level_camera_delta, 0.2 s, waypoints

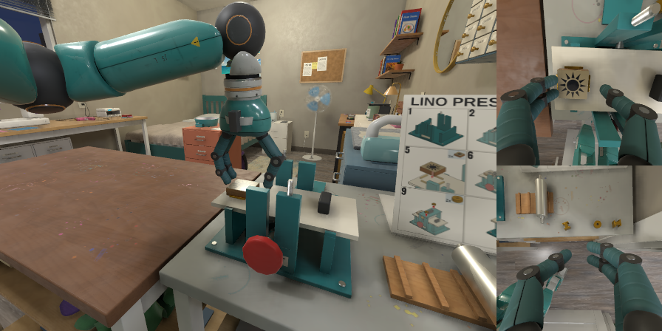R 365 49 -25, 16 91 38, 92 -1 -39, 22, tips 0 -20 146, 12 19 146, -12 19 147. L -1 151 374, 5 99 12, 91 1 -42, 62, tips 0 40 145, 12 -39 147, -12 -39 147. Base. Head 46 19. Camera 267, 0 32 95, 100 0 0

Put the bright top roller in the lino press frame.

R500500500500500500501t500501499i500500500m500500500 L527479484502503495504t500502500i500498500m500498500 B500500500 E499500
